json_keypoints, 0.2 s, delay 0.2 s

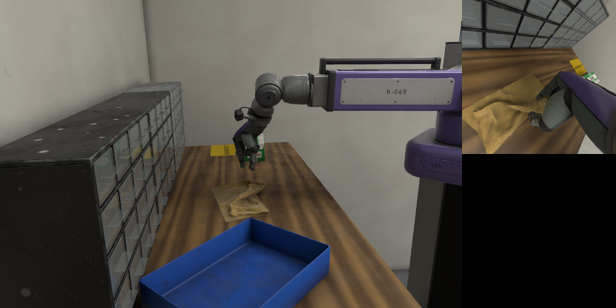R 359 -467 113, 4 13 -99, -26 -96 -14, 14, tips 15 24 122, 15 70 123, 7 36 86, -9 31 79, -18 32 70. Camera 1093 163 423, -70 -66 -28, -68 73 -3
{"arm": {"points": [354.8, -483.5, 231.4, 363.7, -451.3, 114.9, 354.9, -483.7, 110.2], "thumb": [15.2, 24.4, 121.5], "index": [15.0, 70.4, 123.1], "middle": [6.6, 36.2, 86.5], "ring": [-9.2, 31.0, 78.8], "little": [-17.9, 32.3, 69.8]}}

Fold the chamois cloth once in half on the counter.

{"arm": {"points": [354.5, -477.4, 229.6, 369.9, -450.4, 112.5, 352.7, -479.7, 108.5], "thumb": [15.1, 24.5, 121.6], "index": [15.0, 70.3, 123.3], "middle": [6.5, 36.3, 85.7], "ring": [-9.1, 30.9, 77.3], "little": [-17.8, 32.6, 70.5]}}
